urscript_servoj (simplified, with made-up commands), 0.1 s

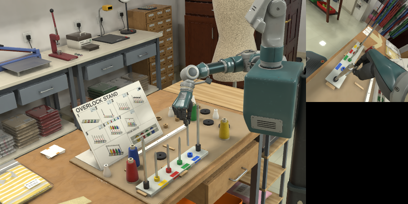R joints 65 62 -74 113 108 -63 -41, 416 -118 181, -13 4 -99, 8 100 3, 0, tips 15 38 124, 16 57 125, 7 45 63, -10 42 56, -22 42 51. Torso joints 768. Base. Camera -174 1250 941, 44 -80 -40, -89 -46 -6
servoj([1.1399, 1.0873, -1.2871, 1.9751, 1.8773, -1.1006, -0.7166])
rq_move(255)
set_thumb([0.015, 0.038, 0.124])
set_index([0.016, 0.057, 0.125])
set_middle([0.007, 0.045, 0.063])
set_ring([-0.010, 0.042, 0.056])
set_little([-0.022, 0.042, 0.051])
set_torso([0.768])
set_base([0.000, 0.000, 0.0000])

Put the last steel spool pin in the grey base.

servoj([1.1575, 1.0285, -1.3204, 1.9766, 1.8584, -1.0887, -0.7049])
set_thumb([0.016, 0.051, 0.120])
set_index([0.018, 0.043, 0.120])
set_ring([-0.010, 0.042, 0.057])
set_torso([0.767])
set_base([0.000, 0.000, -0.0001])
